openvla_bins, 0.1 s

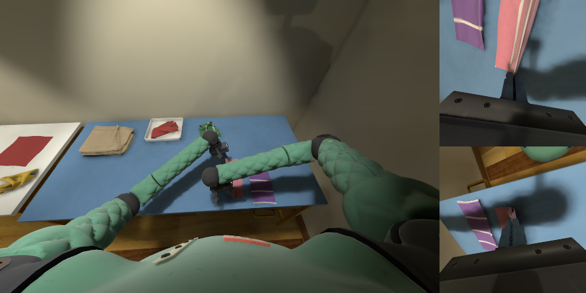R 49 250 813, 42 54 73, -91 30 30, 2. L 35 67 954, 42 54 73, -91 30 30, 2. Base. Camera 1667, 0 -61 -79

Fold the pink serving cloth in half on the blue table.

120 133 133 128 131 125 9 120 132 134 129 131 125 0 128 128 128
